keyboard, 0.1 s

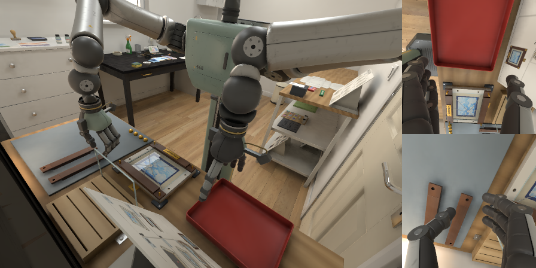R -309 428 506, -1 100 2, 97 2 -24, 45, tips 0 -32 145, 23 31 146, 0 31 146, -23 31 146. L 90 356 333, -1 100 0, -60 0 -80, 126, tips 0 76 145, 23 -74 146, 0 -74 147, -23 -70 150. Base. Camera 498, 6 56 83, 99 -11 0

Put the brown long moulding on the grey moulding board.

R> d9 w5 q4
